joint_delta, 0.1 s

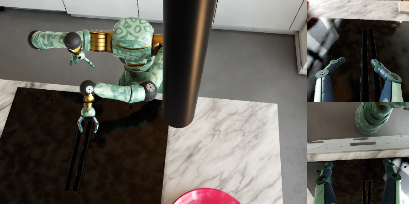R joints 144 65 -82 126 138 -115 -17, 239 -202 132, 0 0 -100, 0 100 0, 83, tips 0 -50 96, 0 49 97. L joints 102 -10 -66 71 31 -99 155, 526 -122 97, 80 4 -60, 2 -100 -4, 44, tips 0 28 96, 0 -27 97. Torso joints 233. Camera 1041 230 1397, -46 -7 -89, -11 99 -2

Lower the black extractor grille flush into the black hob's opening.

done
